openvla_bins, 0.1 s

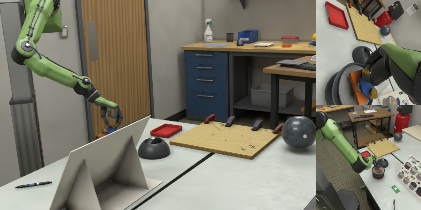R -204 90 1916, 15 99 2, 98 -15 11, 16, tips 17 31 124, 24 62 125, 7 63 126, -10 43 56. Base. Camera 1446, -5 -97 -25

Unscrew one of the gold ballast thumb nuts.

128 128 128 128 128 128 47 128 125 128 128 130 128 128 131 128 128 128 128 128 128 128
